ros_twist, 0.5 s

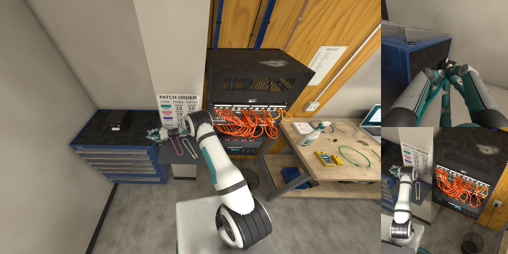R 681 385 1055, 18 95 -24, 70 5 71, 8, tips 0 -8 146, 16 -3 146, 8 12 146, -4 13 143, -9 -3 143. Base. Camera 23 176 1813, 68 -10 -73, -15 -99 0

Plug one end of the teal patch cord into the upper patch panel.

twist: {linear: {x: 0.012, y: 0.044, z: 0.011}, angular: {x: 0.01, y: 0.00, z: -0.01}}
gripper: {position: 0.000}
thumb: {thumb_x: 0.000, thumb_y: 0.000, thumb_z: 0.000}
index: {index_x: 0.000, index_y: 0.000, index_z: 0.000}
middle: {middle_x: 0.000, middle_y: 0.000, middle_z: 0.000}
ring: {ring_x: 0.000, ring_y: 0.000, ring_z: 0.000}
little: {little_x: 0.000, little_y: 0.000, little_z: 0.000}
cmd_vel: {linear: {x: 0.000, y: 0.000}, angular: {z: 0.000}}
